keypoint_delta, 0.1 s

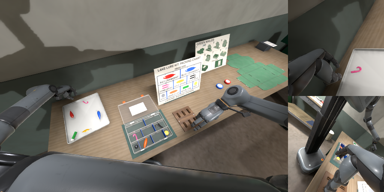R 332 573 220, -5 100 -5, -91 -7 -41, 96, tips 17 -13 122, 29 105 124, 6 107 125, -13 40 66. L -533 633 457, 5 100 7, -15 7 -99, 8, tips 16 -29 124, 25 -63 125, 6 -44 75, -13 -40 67. Base. Head 6 54. Camera 728, 0 81 58, 100 0 0

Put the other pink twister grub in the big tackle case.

R500500500t500500500i501502499m500500500r500500500 L501508499499500506498501497t500500500i500500500m500500500r500500500 B500500500
